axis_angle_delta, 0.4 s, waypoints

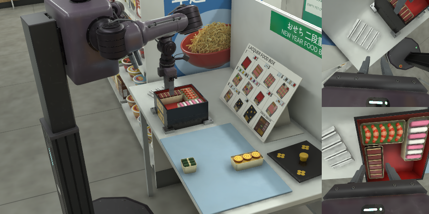R 419 64 122, 0 0 -100, -18 -98 0, 59. L 374 290 177, 19 -27 -95, -82 -57 0, 31. Base. Camera -360 -1399 980, 39 78 -50, 88 -48 -6

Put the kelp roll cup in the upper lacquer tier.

right position: -1.6 -4.3 3.1; rotation: 0.00 -0.01 -1.00 9.3
left position: 0.0 0.0 0.0
base: 0.0 0.0 0.0
